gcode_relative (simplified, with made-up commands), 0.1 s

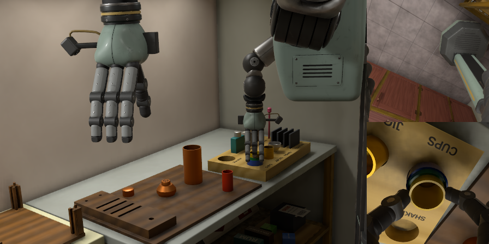R 240 -487 86, 0 2 -100, -10 100 2, 36, tips 0 -29 144, 23 77 145, 0 25 146, -23 80 145. L 334 449 432, 0 0 -100, 0 -100 0, 126, tips 0 76 145, 23 -74 147, 0 -74 147, -23 -74 147. Base. Camera 70 1122 599, 25 -94 -24, -97 -24 -5

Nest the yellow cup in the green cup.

T1 G91 G1 X-0.2 Y-0.2 Z-1.5 A0.0 B0.0 C0.0 S21.2
